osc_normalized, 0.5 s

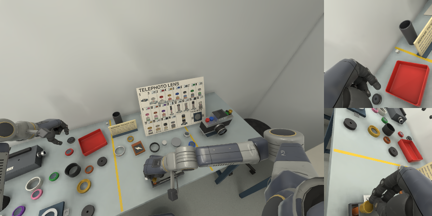R 314 8 79, 2 0 -100, 30 95 1, 0, tips 16 54 117, 24 54 124, 4 49 122, -10 43 56, -22 42 51. L 484 400 191, 0 -1 -100, -99 17 0, 21, tips 15 -22 125, 15 -72 126, 6 -44 74, -10 -40 66, -21 -39 60. Base. Camera 116 -5 702, 70 -8 -71, -11 -99 0

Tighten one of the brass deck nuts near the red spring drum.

[-0.003, -0.003, 0.001, 0.000, 0.000, 0.000, 1.00, -0.022, -0.151, 0.081, 0.025, 0.081, 0.047, 0.002, 0.070, 0.045, -0.001, -0.005, 0.018, 0.003, -0.002, 0.015, -0.003, -0.003, 0.003, 0.000, 0.000, 0.000, 0.56, 0.000, 0.000, 0.000, 0.000, 0.000, 0.000, 0.000, 0.000, 0.000, 0.000, 0.000, 0.000, 0.000, 0.000, 0.000, 0.000, 0.000, 0.000]
